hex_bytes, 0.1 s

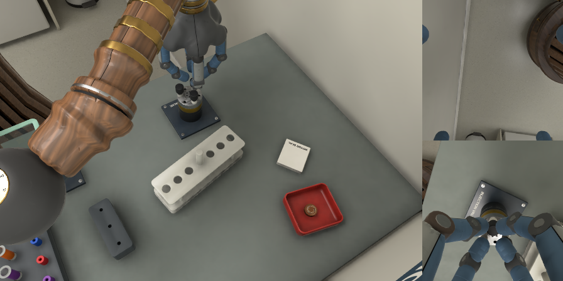R -27 558 496, 0 100 0, 20 0 -98, 20, tips 0 -21 178, 19 0 178, 0 19 178, -19 0 178. L -165 579 964, 1 100 -1, -6 -1 -100, 195, tips 0 110 179, 110 0 179, 0 -110 179, -110 0 179. Base. Camera 688, 2 86 50, 100 -2 0

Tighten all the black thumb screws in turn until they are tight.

7C67FE7FF7FF7FA5A8E18800800800800800800800800800800800800800800800800800800000800800800800800800800800800800800800800800800
